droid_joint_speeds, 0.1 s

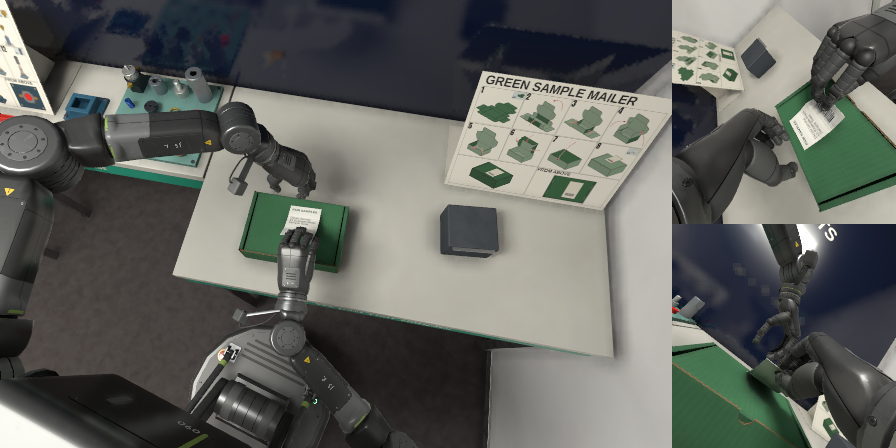R joints 19 29 -62 118 -55 -49 74, 444 -10 929, 79 21 -58, 52 26 81, 0, tips 16 43 122, 22 52 125, 3 51 125, -12 43 120, -28 50 109. L joints 94 24 -105 76 -71 53 151, 530 53 942, -5 17 -98, -28 95 18, 36, tips 15 -22 124, 21 -73 126, 4 -73 126, -12 -73 122, -27 -75 109. Torso joints 325. Base. Camera 249 -191 1715, 31 14 -94, 41 -91 0

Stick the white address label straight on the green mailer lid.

[-0.13, 0.00, -0.02, -0.20, -0.34, 0.11, 0.31, 1.00, 0.000, 0.000, 0.000, 0.000, 0.000, 0.000, 0.000, 0.000, 0.000, 0.000, 0.000, 0.000, 0.000, 0.000, 0.000, 0.00, -0.07, -0.13, 0.29, -0.22, -0.22, 0.40, 0.62, 0.000, 0.000, 0.000, 0.000, 0.000, 0.000, 0.000, 0.000, 0.000, 0.000, 0.000, 0.000, 0.000, 0.000, 0.000, -0.001, 0.000, 0.000, 0.00]
